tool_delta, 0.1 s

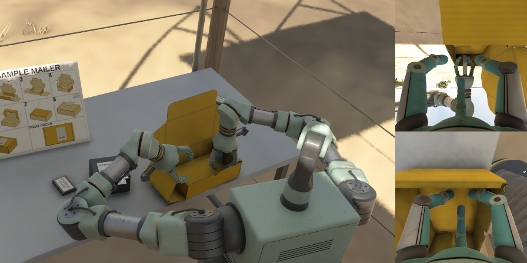R 236 1247 1406, 0 100 0, 13 0 -99, 32, tips 0 -24 147, 21 12 147, -21 12 146. L 89 1159 1274, 56 71 43, -81 35 48, 59, tips 0 38 147, 32 -18 147, -33 -19 147. Base. Camera 1291, 8 62 78, 99 -12 0

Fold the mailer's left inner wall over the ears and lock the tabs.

R499500518500499500501t500500500i500500500m500500500 L500500500500500500499t500500500i499499500m500500500 B500500500
